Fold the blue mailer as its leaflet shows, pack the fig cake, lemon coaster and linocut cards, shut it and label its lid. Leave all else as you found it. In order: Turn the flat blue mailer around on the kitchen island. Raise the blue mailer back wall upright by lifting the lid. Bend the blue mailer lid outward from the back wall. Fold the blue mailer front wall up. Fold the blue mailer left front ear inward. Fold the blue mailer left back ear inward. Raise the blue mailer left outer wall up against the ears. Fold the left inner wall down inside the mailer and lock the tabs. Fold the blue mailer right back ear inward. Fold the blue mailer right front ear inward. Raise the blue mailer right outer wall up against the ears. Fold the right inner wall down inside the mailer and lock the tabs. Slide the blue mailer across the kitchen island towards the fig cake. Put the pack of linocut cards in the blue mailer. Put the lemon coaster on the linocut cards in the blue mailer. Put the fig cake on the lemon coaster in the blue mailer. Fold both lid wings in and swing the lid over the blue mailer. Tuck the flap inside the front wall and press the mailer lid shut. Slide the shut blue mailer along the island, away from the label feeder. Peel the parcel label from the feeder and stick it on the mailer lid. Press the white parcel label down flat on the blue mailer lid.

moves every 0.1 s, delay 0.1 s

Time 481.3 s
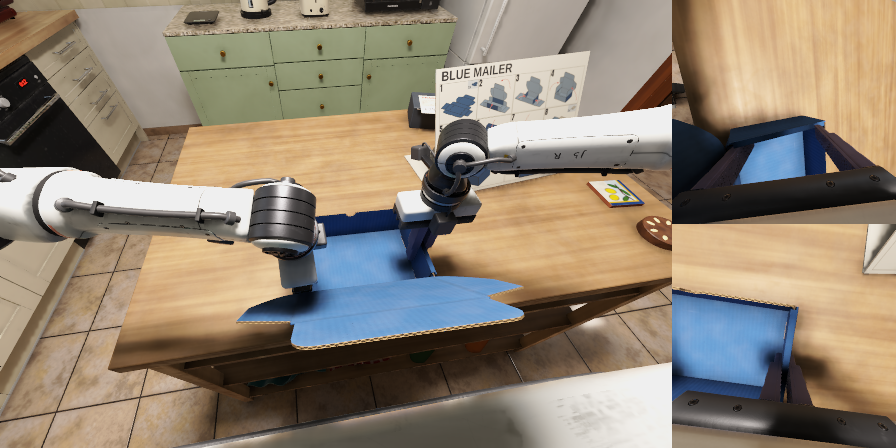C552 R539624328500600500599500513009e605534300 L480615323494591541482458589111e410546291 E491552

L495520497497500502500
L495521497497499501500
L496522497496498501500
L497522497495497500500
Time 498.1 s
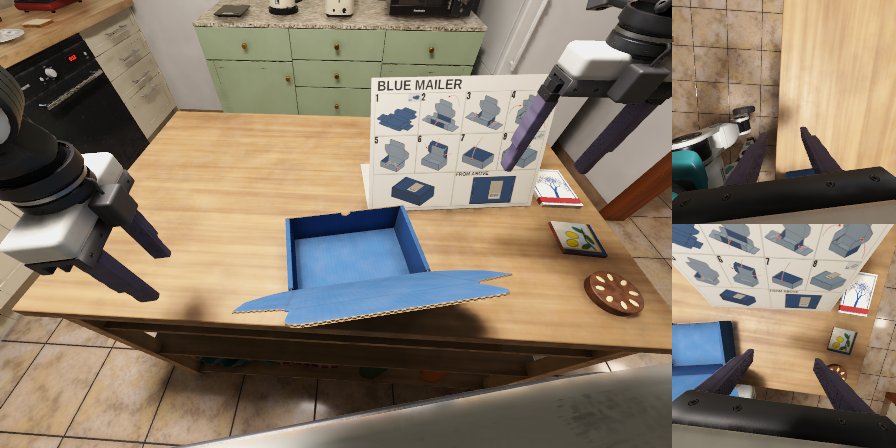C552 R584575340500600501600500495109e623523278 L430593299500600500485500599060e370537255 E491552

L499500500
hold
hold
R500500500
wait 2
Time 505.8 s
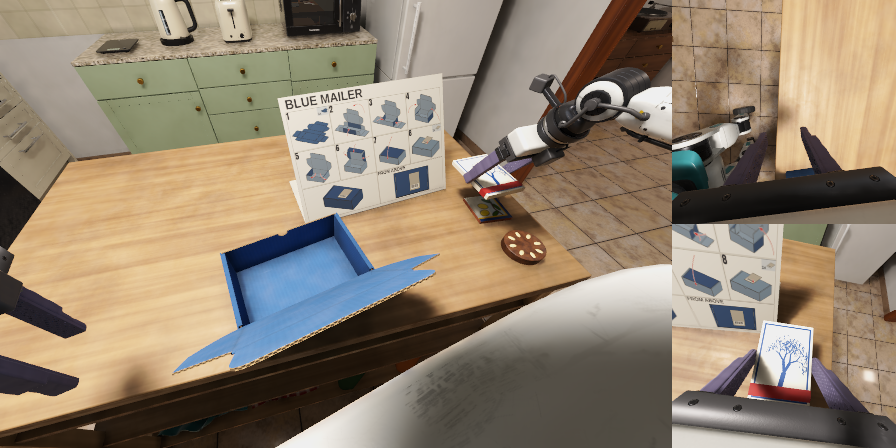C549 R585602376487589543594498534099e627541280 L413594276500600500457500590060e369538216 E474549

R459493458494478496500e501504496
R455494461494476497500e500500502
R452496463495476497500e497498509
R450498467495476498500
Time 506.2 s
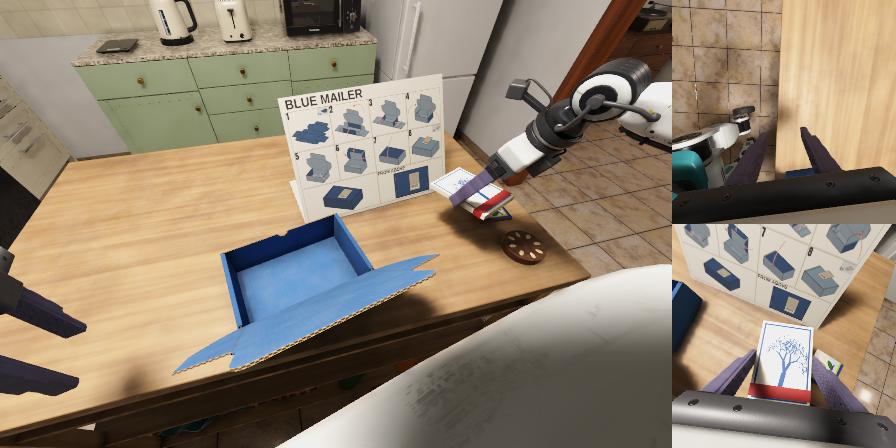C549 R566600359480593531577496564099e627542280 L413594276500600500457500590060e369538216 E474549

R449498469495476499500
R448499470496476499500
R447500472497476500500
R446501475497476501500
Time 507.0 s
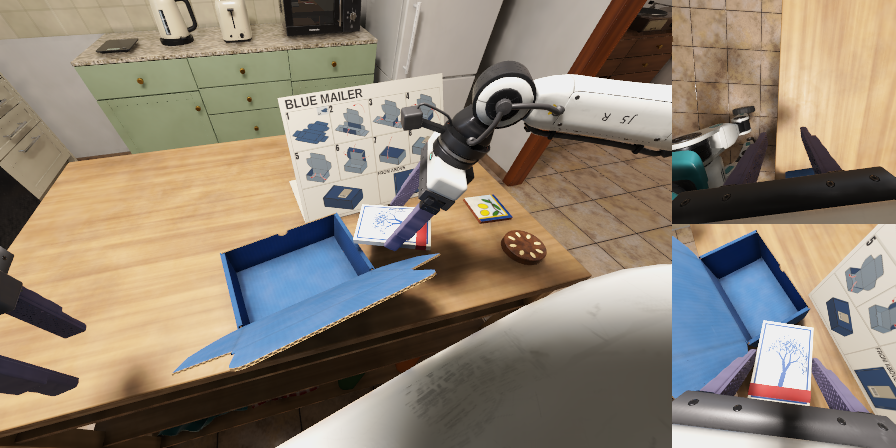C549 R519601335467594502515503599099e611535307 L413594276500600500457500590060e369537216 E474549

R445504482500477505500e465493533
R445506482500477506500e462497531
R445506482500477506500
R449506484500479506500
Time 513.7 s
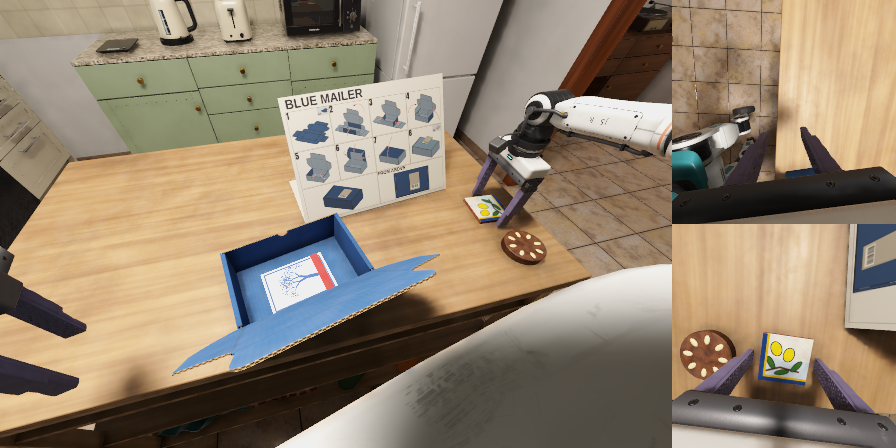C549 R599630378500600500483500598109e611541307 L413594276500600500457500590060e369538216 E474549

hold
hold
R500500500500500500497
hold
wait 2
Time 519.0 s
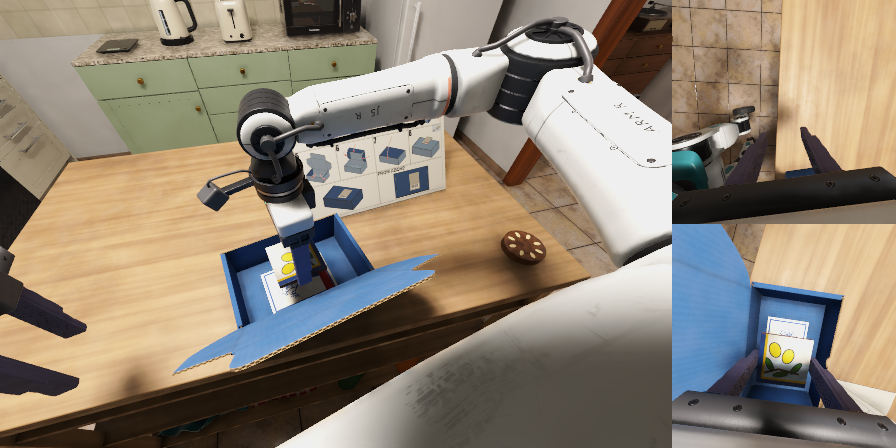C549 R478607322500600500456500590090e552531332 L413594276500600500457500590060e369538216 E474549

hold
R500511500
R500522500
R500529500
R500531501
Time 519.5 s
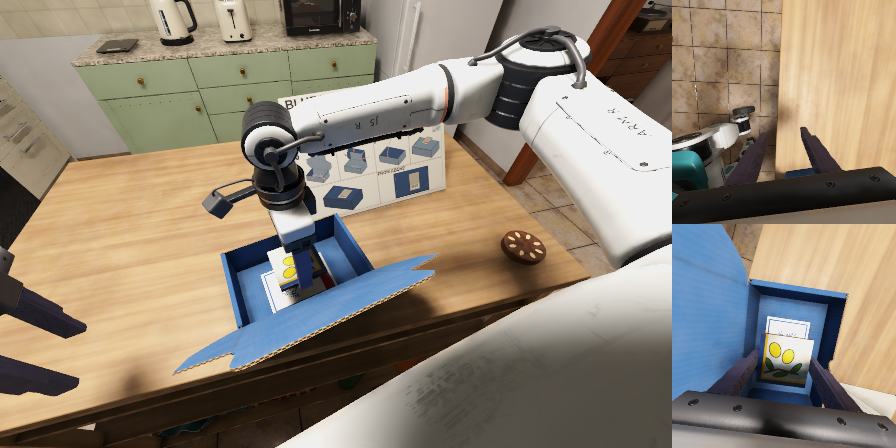C549 R478614322500600500456500590090e551535332 L413594276500600500457500590060e369538216 E474549

R500526500
R500519500
R500513500
R500510500
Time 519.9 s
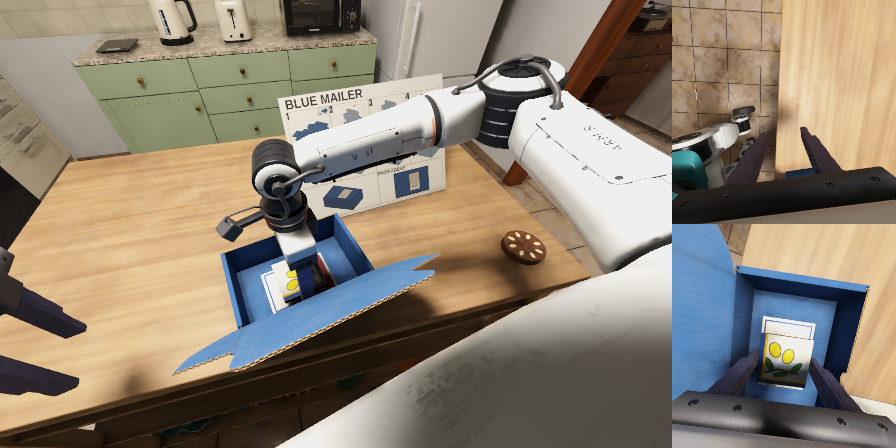C549 R478625322500600500456500590090e550540333 L413594276500600500457500590060e369538216 E474549

R500507500
R500504500500500500510
R500502500
hold
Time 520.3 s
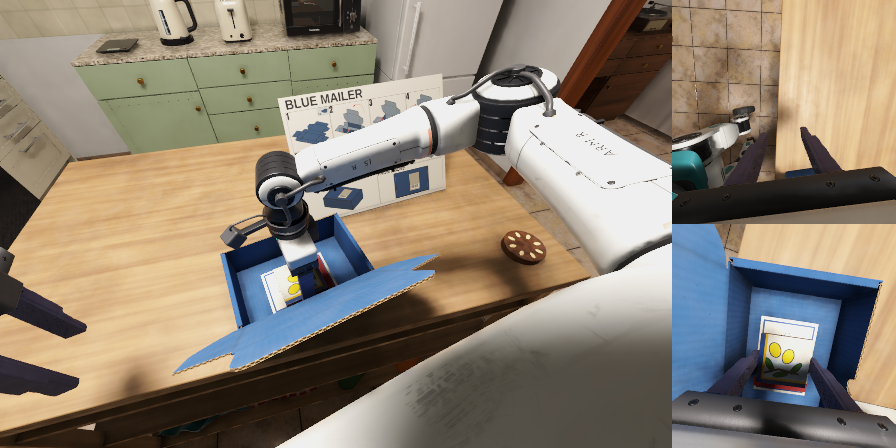C549 R478627322500600500456500590090e550541332 L413594276500600500457500590060e369538216 E474549

hold
hold
hold
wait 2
R500478500
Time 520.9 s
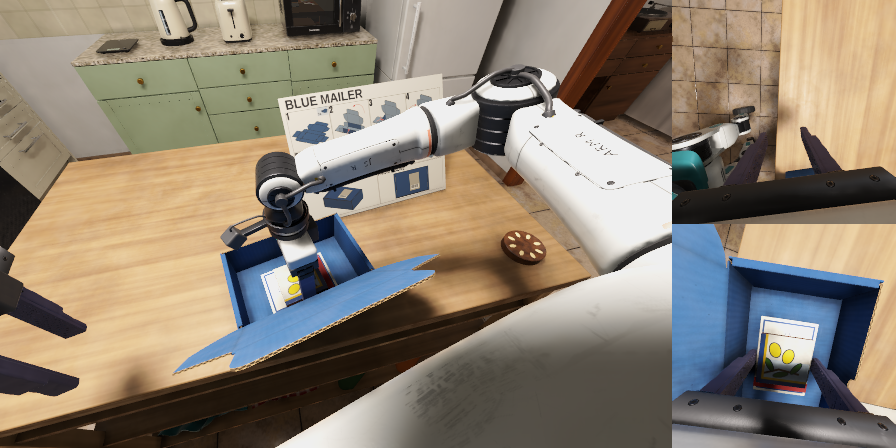C549 R478627322500600500456500590100e550541332 L413594276500600500457500590060e369538216 E474549

R501457500
R503455503e509475500
R509462508e513479499
R522465518e526483498
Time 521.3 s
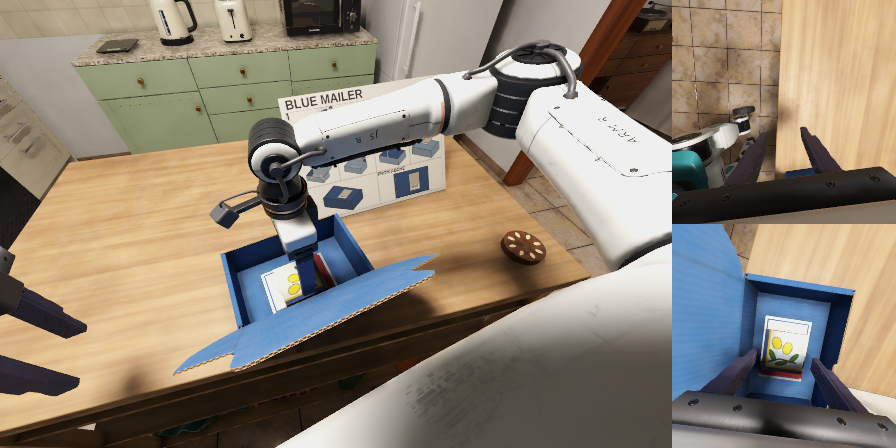C549 R479612323500600500456500590100e554532333 L413594276500600501457500590060e369539216 E474549

R535466526e537486496
R545473531e545490493
R550483530500500500510e549494489
R554490528
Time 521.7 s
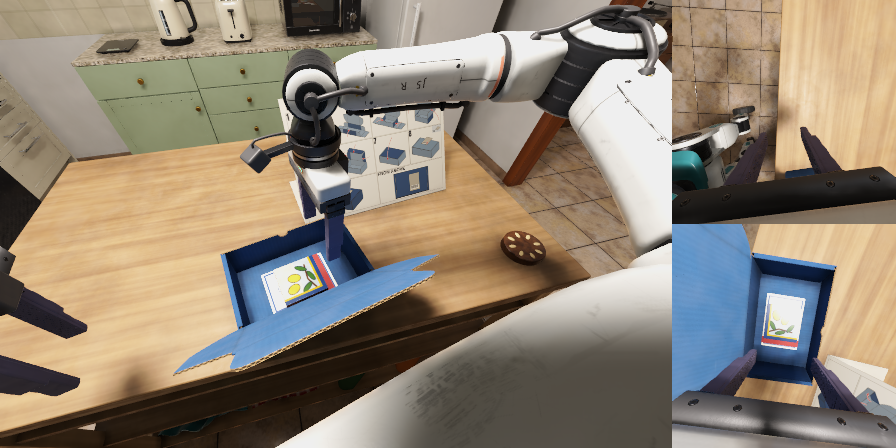C549 R496598335500600500456500590100e574527329 L413594276500600500457500590060e369538216 E474549

R556493526
R558497523
R560500519
R561503515
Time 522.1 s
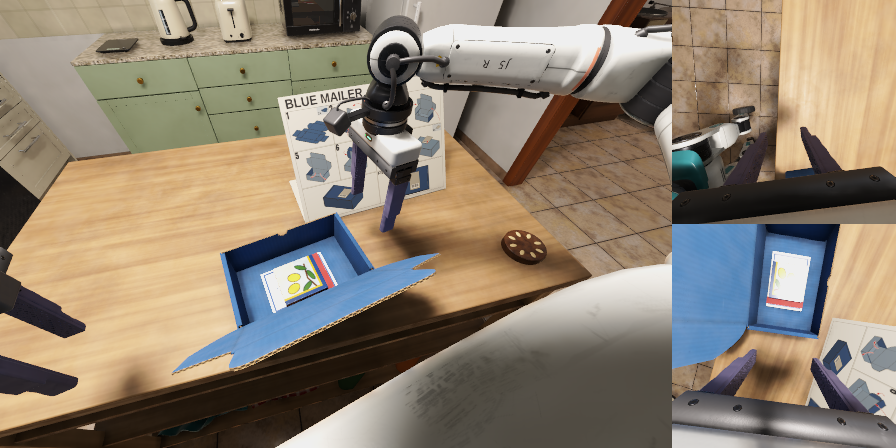C549 R521595346499600500456499590100e595530320 L413593276500600501457500590060e369538216 E474549

R561505512
R561506510
R561507506
R562508503
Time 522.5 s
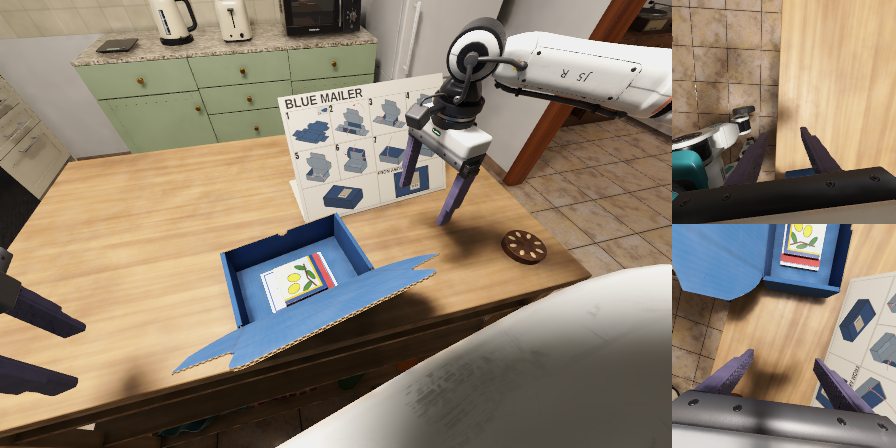C549 R548598351499600500456500590110e612535306 L413593276500600500457500590060e369538216 E474549

R562510500
R561512497
R560513495
R559515492
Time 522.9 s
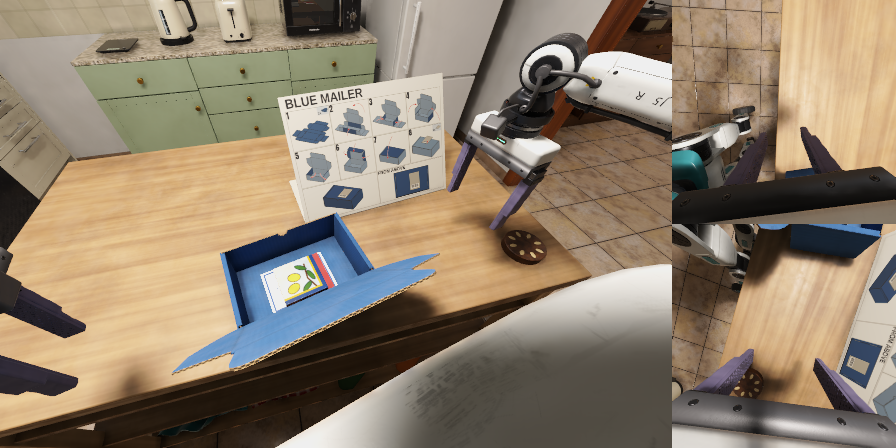C549 R575602350499600500456500590110e623539289 L413593276500600500457500590060e369538216 E474549

R558518490e514508464
R552520489e510509469
R544521490e507507476
R531521493
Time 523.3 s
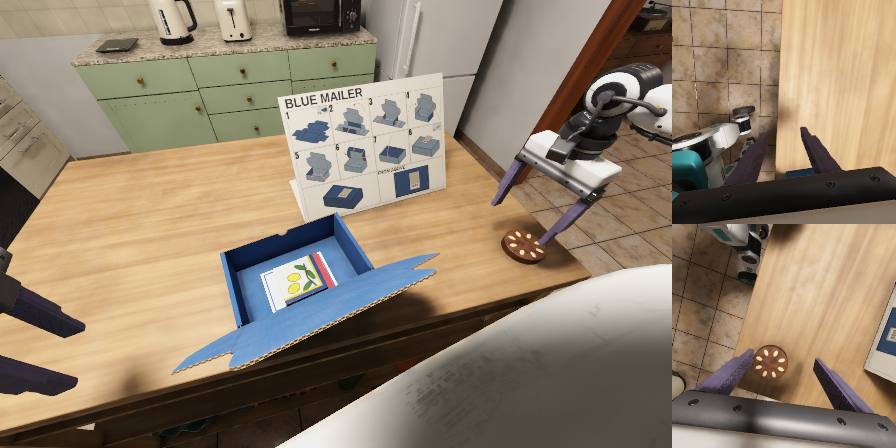C549 R599611346499600500456500590110e629542275 L413593276500600501457500590060e369538216 E474549

R520518496
R510510499
hold
hold
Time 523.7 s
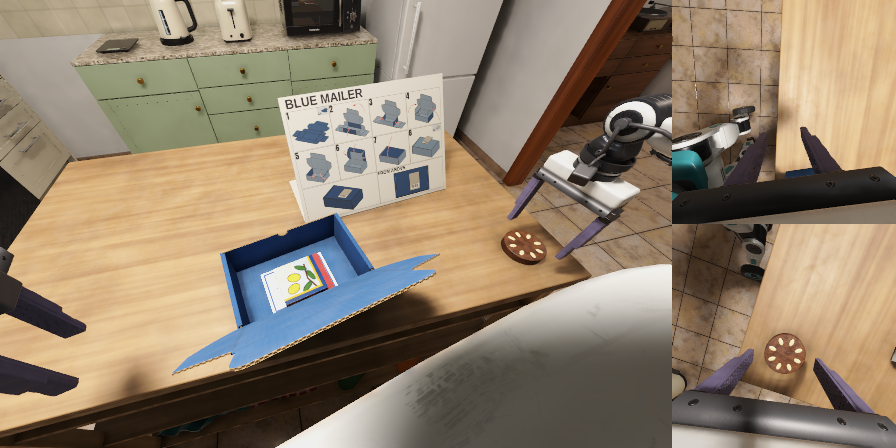C549 R607617345500600500456500590110e629542273 L413594276500600500457500590060e369538216 E474549

R499500500
hold
hold
R499520501
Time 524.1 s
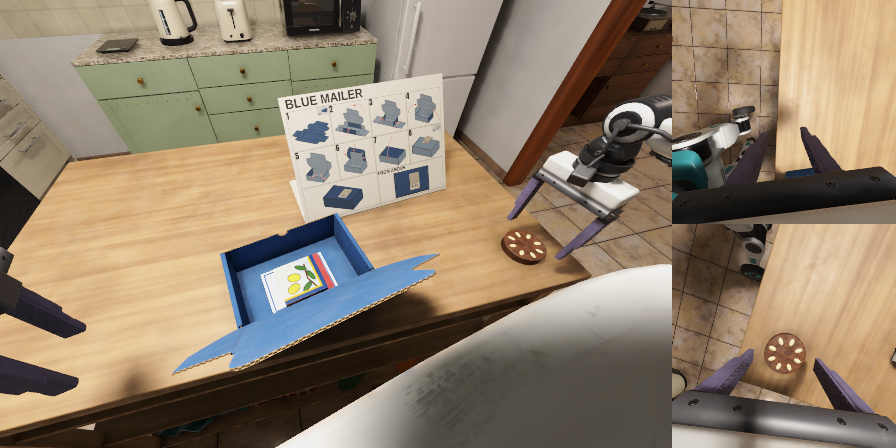C549 R607617345500600500456500590110e629542273 L413594276500600500457500590060e369538216 E474549

R499538501
R500534501
R500519500
R500508500
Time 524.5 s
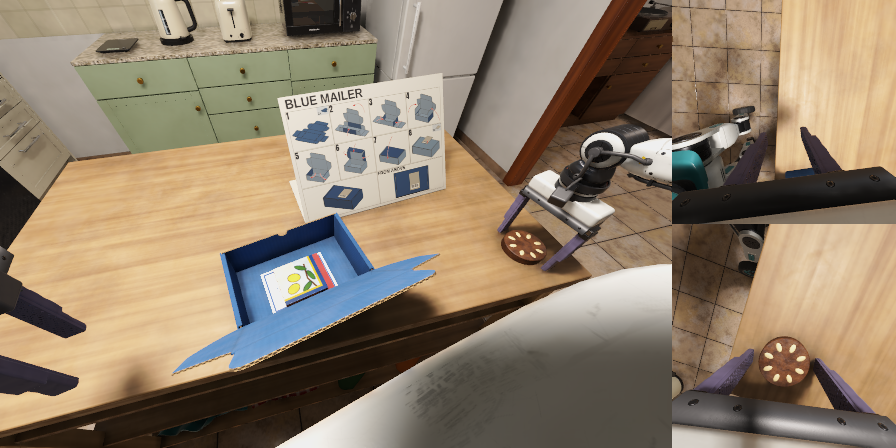C549 R607630345500600500456500590110e628541276 L413594276500600500457500590060e369538216 E474549

hold
hold
R500500500500500500497
hold
R500500500500500500496
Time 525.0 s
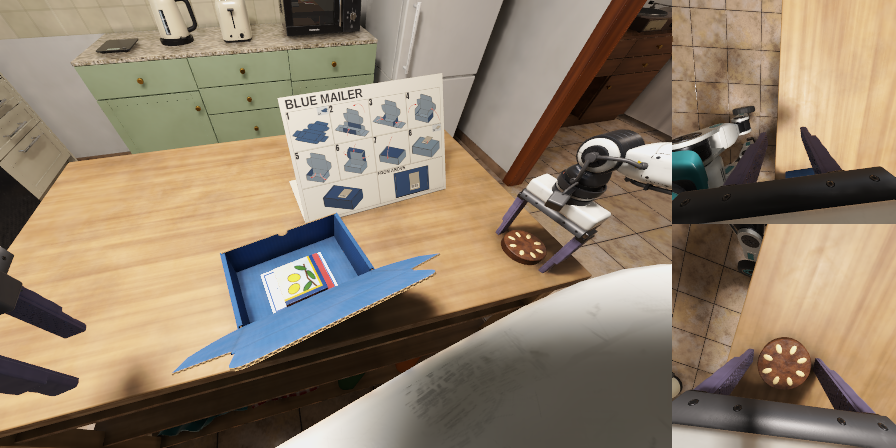C549 R607631345500600500456500590110e628541277 L413594276500600500457500590060e369538216 E474549

hold
R500500500500500500497
hold
R500500500500500500497
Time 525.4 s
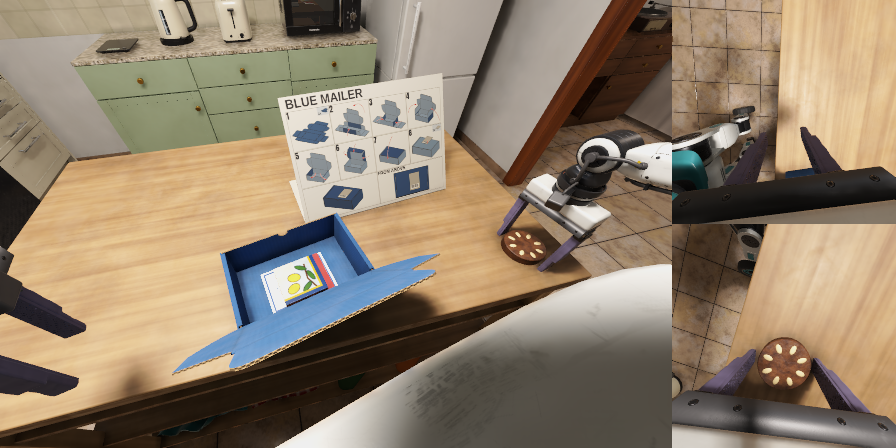C549 R607631345500600500456500590103e628541277 L413594276500600500457500590060e369538216 E474549

hold
R500500500500500500497
hold
R500500500500500500497
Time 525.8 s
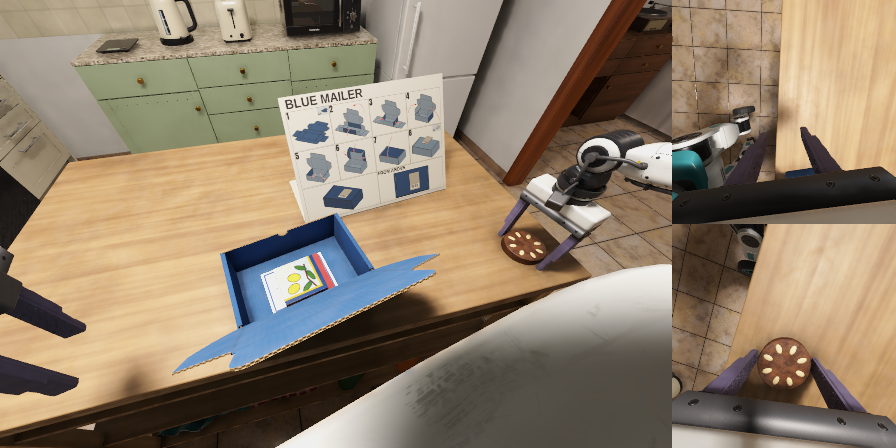C549 R607631345500600500456500590097e628541277 L413594276500600500457500590060e369538216 E474549

hold
R500500500500500500497
hold
R500500500500500500497
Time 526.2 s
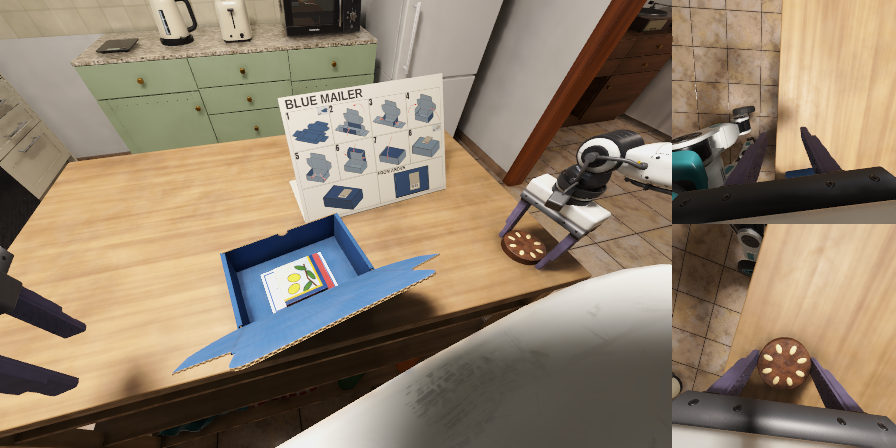C549 R607631345500600500456500590091e628541277 L413594276500600500457500590060e369538216 E474549

hold
R500500500500500500497
hold
hold
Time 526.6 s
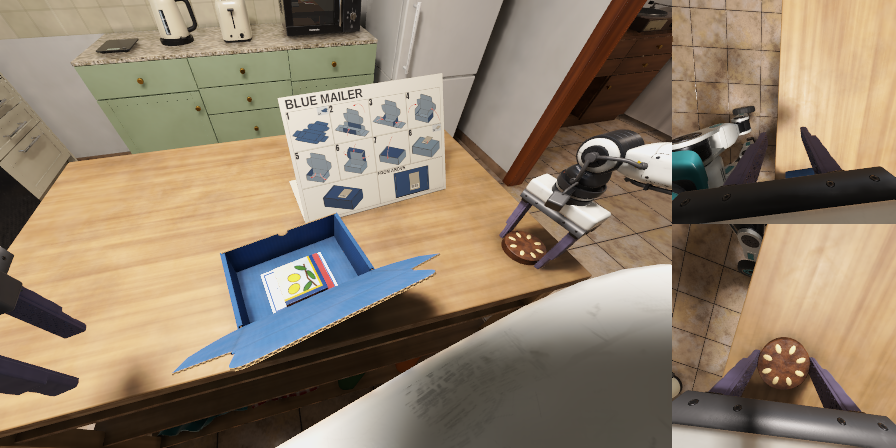C549 R607631345500600500456500590085e628541277 L413594276500600500457500590060e369538216 E474549

hold
R500500500500500500497
R500500500500500500496
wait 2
R500500500500500500497
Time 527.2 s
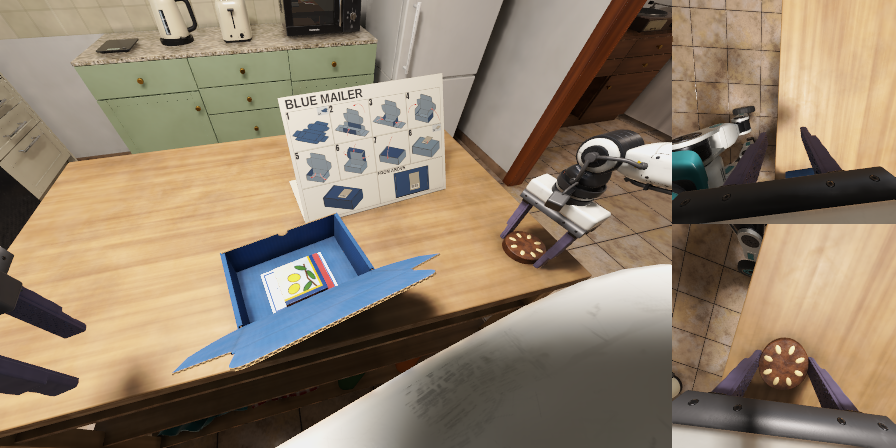C549 R607631345500600500456500590082e628541277 L413594276500600500457500590060e369538216 E474549

hold
hold
hold
R500484500500500500497
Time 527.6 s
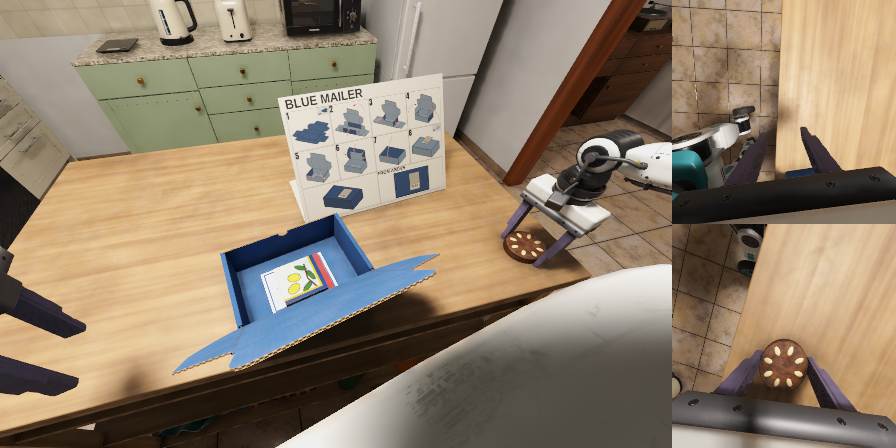C549 R607631345500600500456500590079e628541277 L413594276500600500457500590060e369538216 E474549

R497467500500500500496e502504491
R489454501e501504496
R479448503e499501504
R466454505
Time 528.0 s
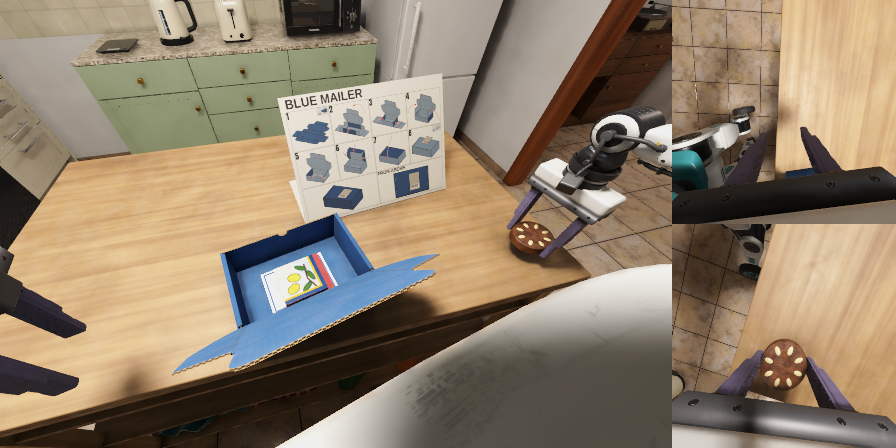C549 R604615345500600500456500590076e629542275 L413594276500600500457500590060e369538216 E474549

R454464507
R446474508
R443481508
R441487507
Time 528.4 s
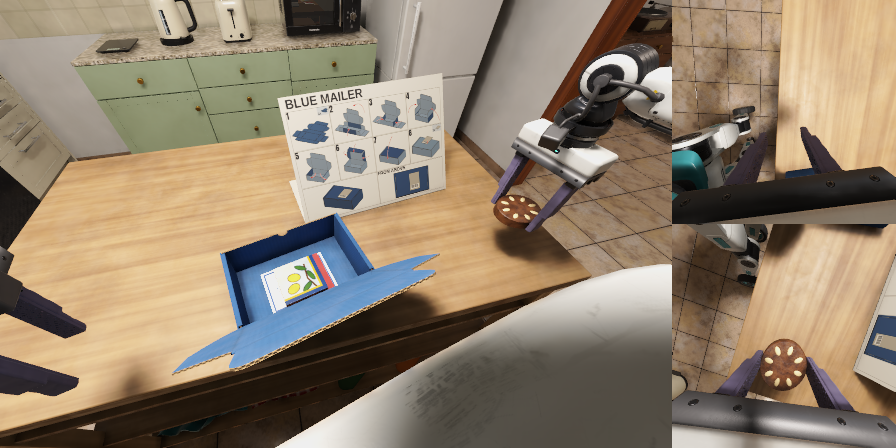C549 R583601348500600500456500590076e624539288 L413594276500600500457500590060e369538216 E474549

R440491505
R440494504
R439496503e470488538
R439499502e467488537
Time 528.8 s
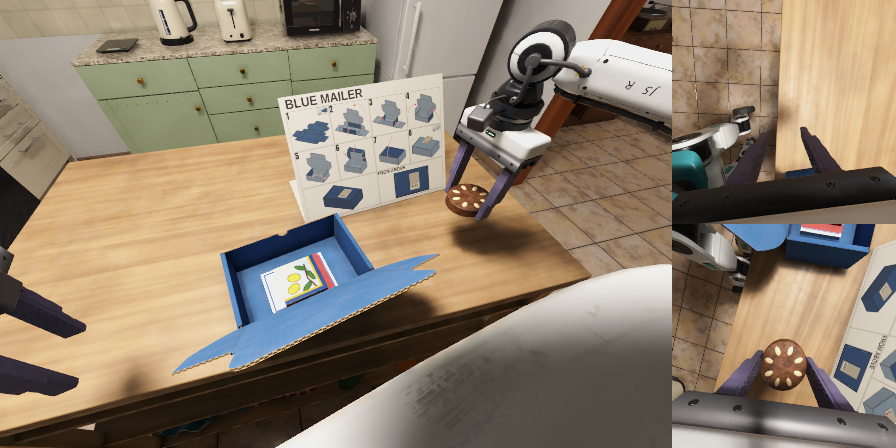C549 R556597350501600500456500590076e613534306 L413594276500600500457500590060e369538216 E474549

R439500500e465490534
R440502498e461491532
R440502496
R440504492
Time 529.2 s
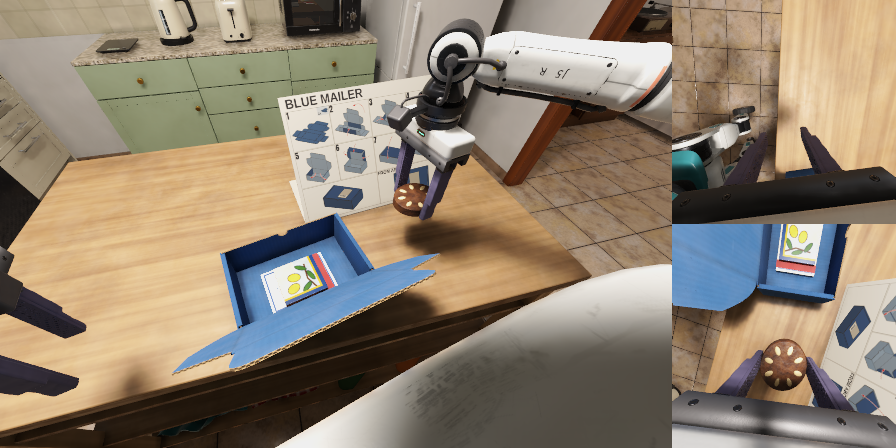C549 R529597350501600500456500590076e595530320 L413593276500600500457500590060e369538216 E474549

R441505489
R442507486
R443508481
R447509475e454498512
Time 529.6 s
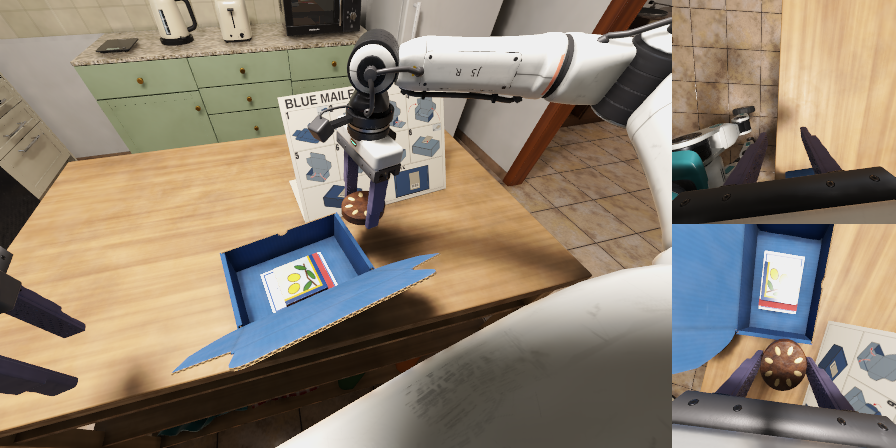C549 R503600344501600500456500590076e573530330 L413593276500600500457500590060e369538216 E474549

R451510469
R459509466
R468509465
R479507470
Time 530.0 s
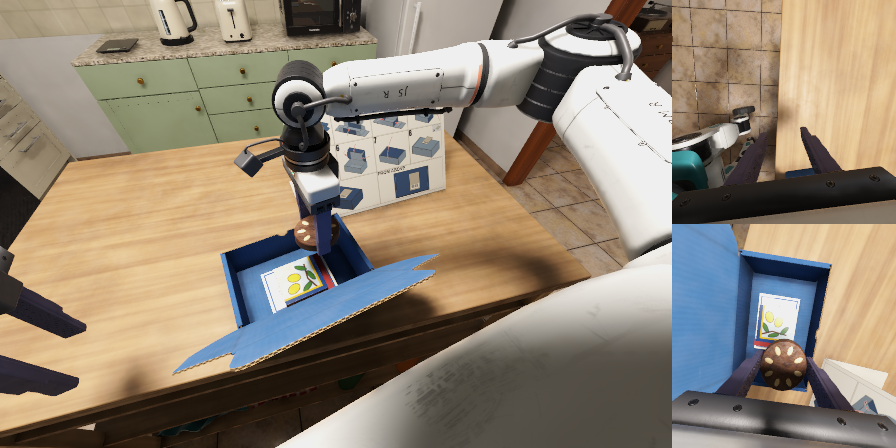C549 R483605330500600500456500590076e556530332 L413594276500600500457500590060e369538216 E474549

R488505477
R494502488
hold
hold
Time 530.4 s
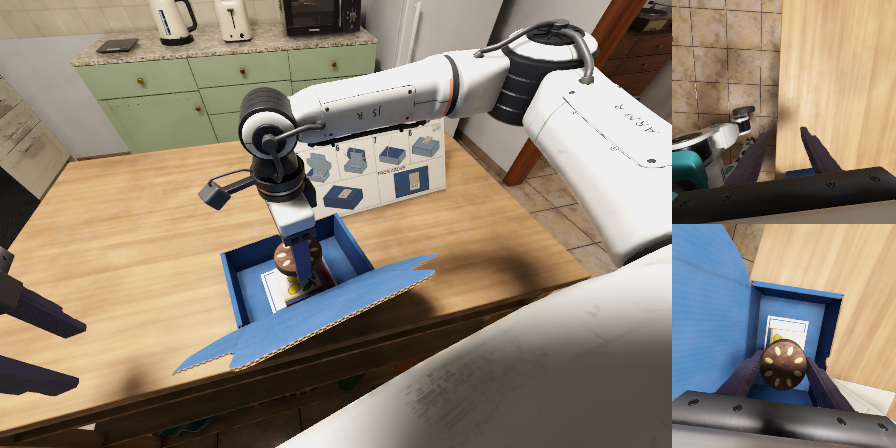C549 R478607322500600500456500590076e552531332 L413594276500600500457500590060e369538216 E474549

hold
hold
R500516500
R500533500
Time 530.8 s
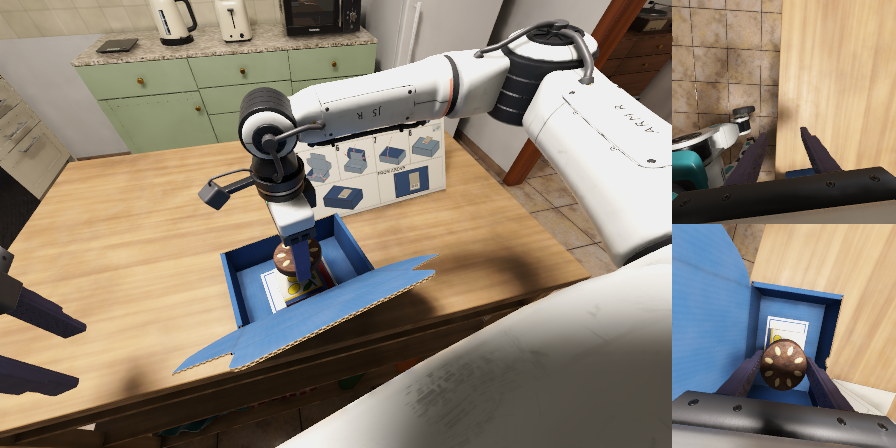C549 R478608322500600500456500590076e552532332 L413594276500600500457500590060e369538216 E474549

R501535500
R500527500
R500518500
R500511500
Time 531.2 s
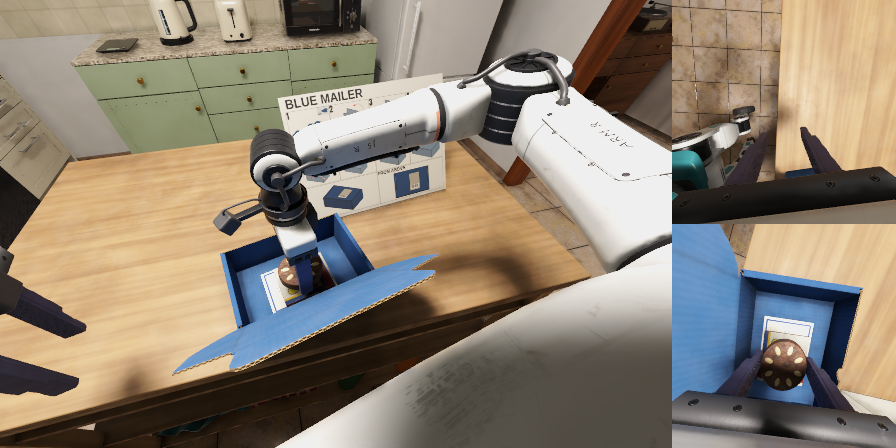C549 R478622322500600500456500590076e551539333 L413594276500600500457500590060e369538216 E474549

R500506500
R500503500500500500524
R500501500
hold
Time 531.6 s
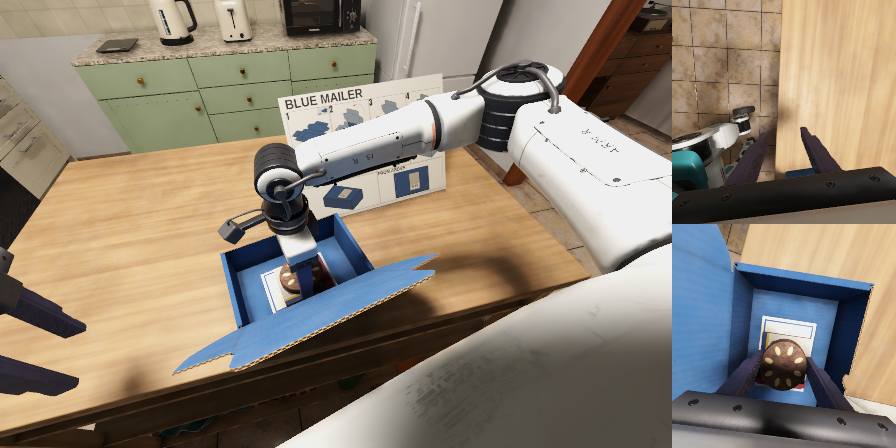C549 R478624322500600500456500590080e551540333 L413594276500600500457500590060e369538216 E474549

hold
hold
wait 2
R500478500e501485500 Le499500500
R500457500
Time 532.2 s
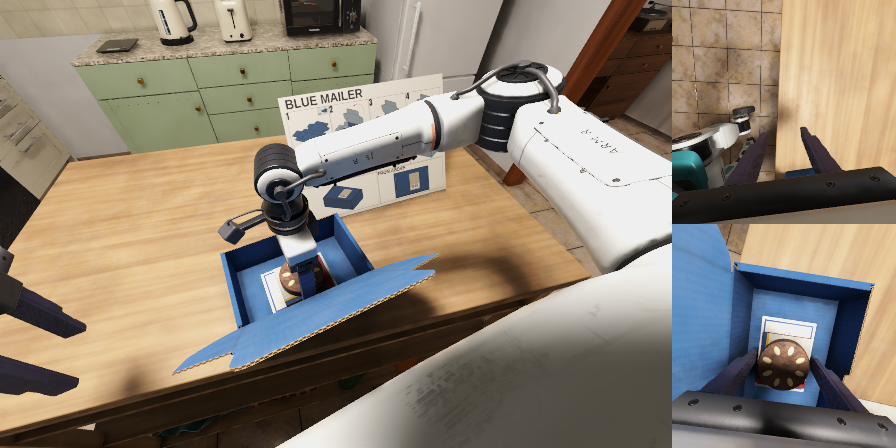C549 R478623322500600500456500590100e551537333 L413594276500600500457500590060e369538216 E474549

R502455501
R507460503 L501498499
R514454504 L505489497
R522447504 L510477493
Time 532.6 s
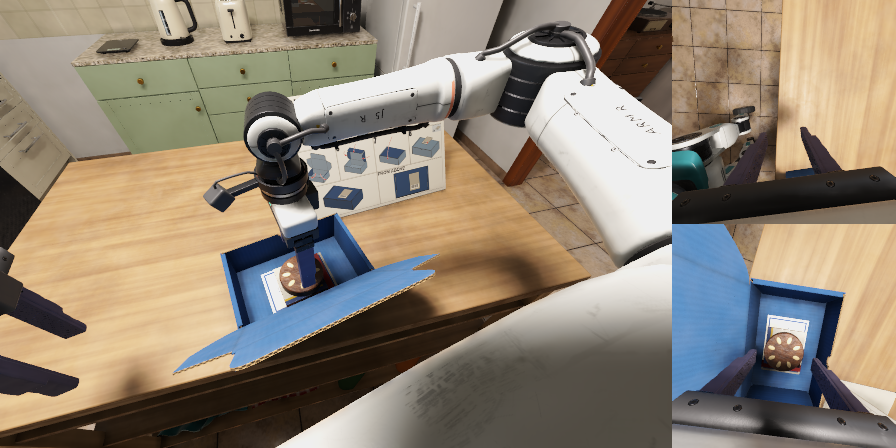C549 R480604323500600500456500590100e556528332 L414593275500600500457500590060e369537216 E474549

R531448502 L519467491
R539452500500500499460 L526463490e505480516
R546459498 L533466492e508477523
R550465495 L540472495e511474528
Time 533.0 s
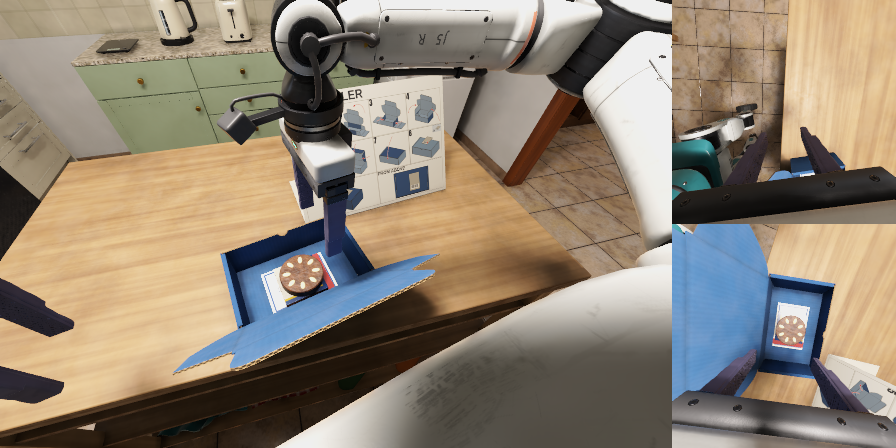C549 R495581324499600501456499590100e573520328 L423578272500600501457499590060e371529223 E474549

R554472491 L545481499e516472533
R556480486 L547489502e521475537
R552491481 L545497504e522483537
R544500477 L540502506499500499500e522489534
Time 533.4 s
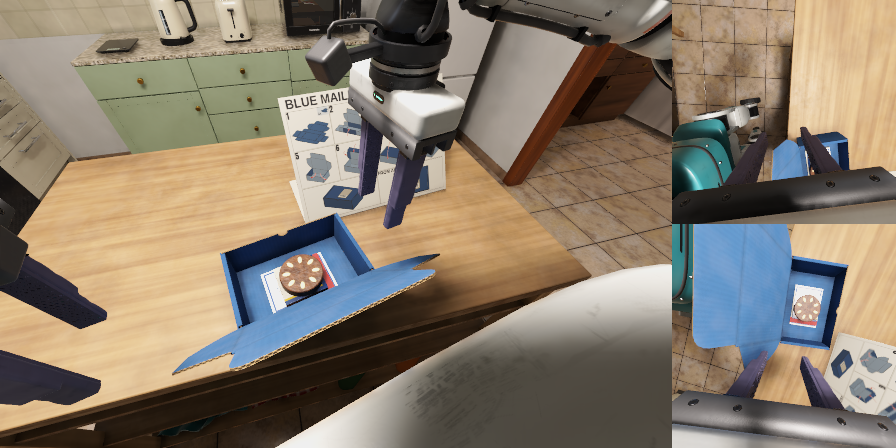C549 R518570319499600501456499590060e594520319 L443571271499600501457499590060e380519238 E474549

R531507478 L530504506
R518509482 L521504504
R508507489 L511502502
hold
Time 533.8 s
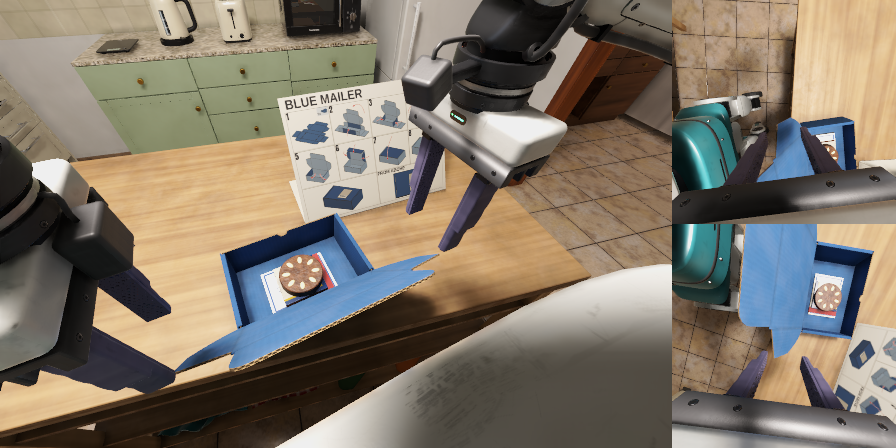C549 R530572310500600501456499590060e603524313 L455573273499600500457500590060e386517247 E474549

hold
hold
hold
hold
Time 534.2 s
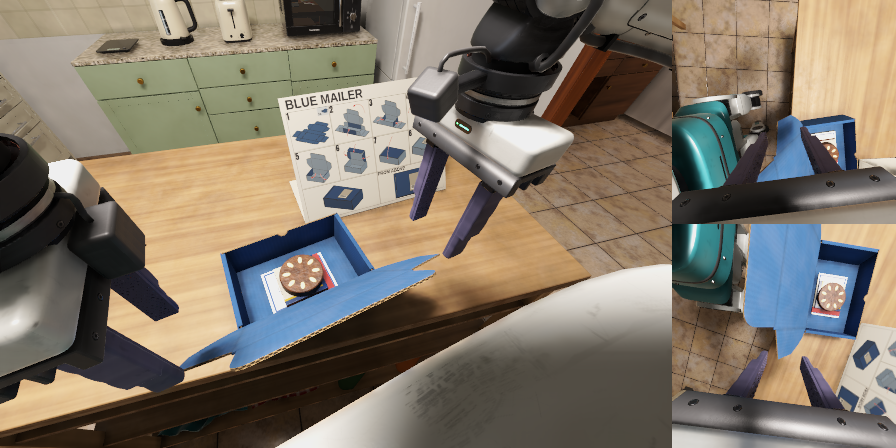C549 R531573310500600500456500590060e603524313 L455573273500600500457500590060e386517247 E474549

hold
L500499500
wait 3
E508501
E529505
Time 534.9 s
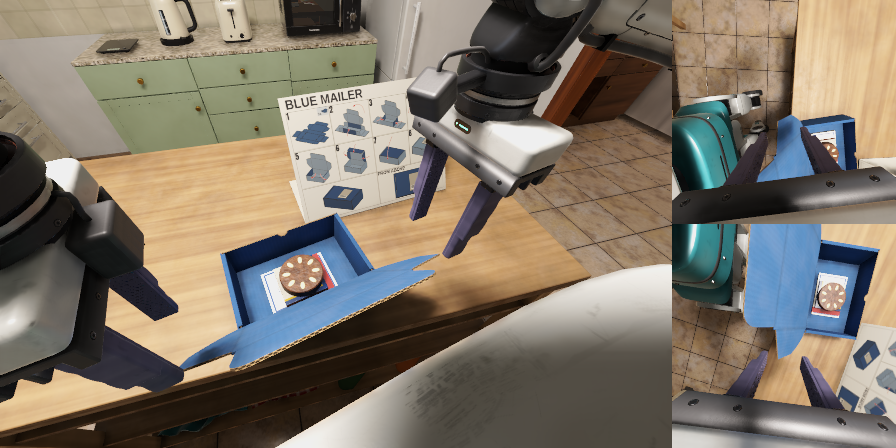C549 R531573310500600500456500590060e603524313 L455572274500600500457500590060e386517247 E474549

E554509
E566511
E556510
hold
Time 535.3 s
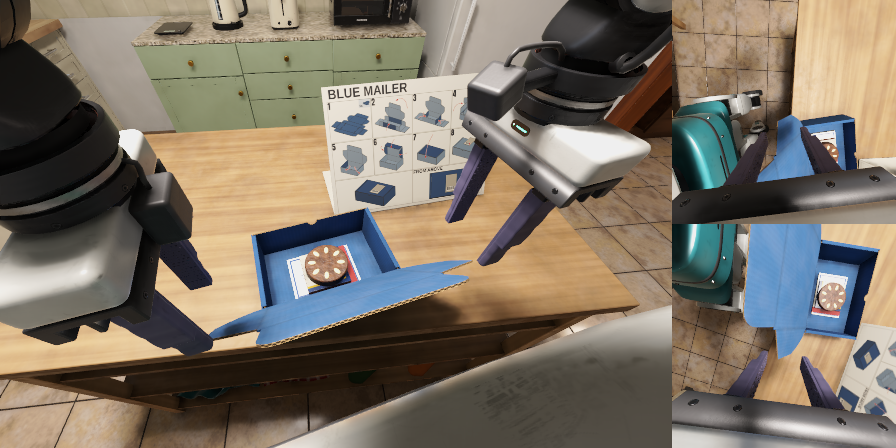C551 R546572302500600500477500597060e618523289 L465572282500600500477500597060e391516271 E487551

hold
hold
hold
hold
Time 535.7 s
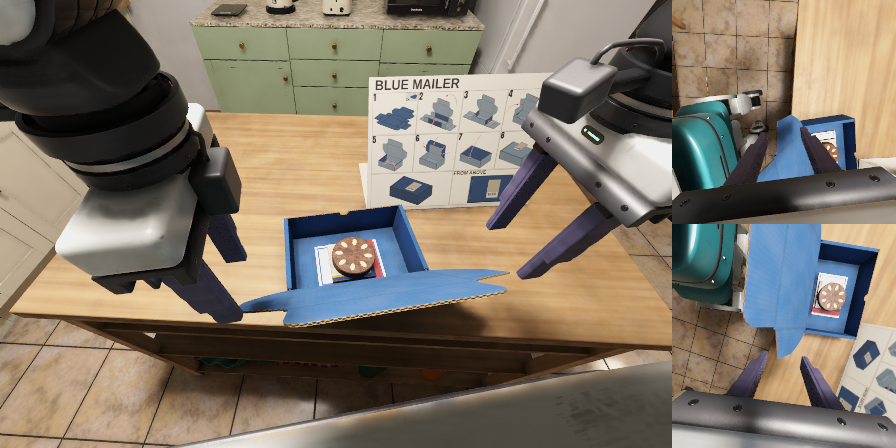C552 R552572298500600500485500599060e622523279 L469571285500600500485500599060e395516280 E491552

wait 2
R500502501 L500503501
R500507501 L500508501
R500520501 L500520501
R500532500 L500532500
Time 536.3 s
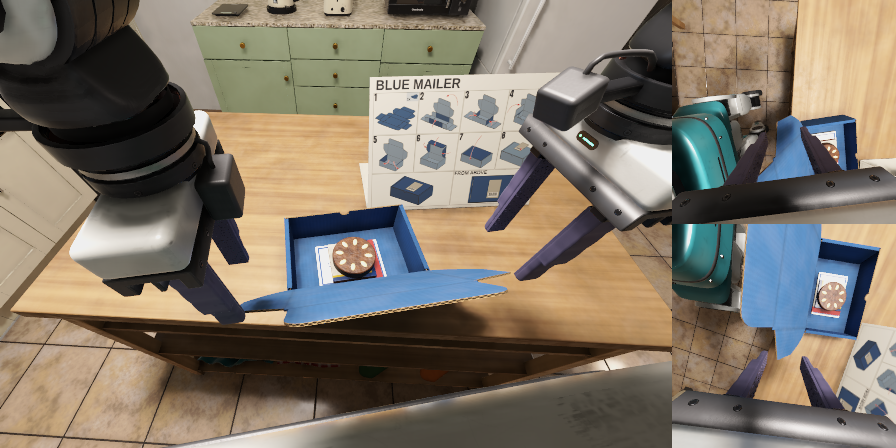C552 R552576298500600500485500599060e623525279 L469576285500600500485500599060e395518280 E491552

R500532500 L500532500
R499523502500500501466 L500523502500500500466
R498507512e498498502 L498507513
R497494524 L496494525
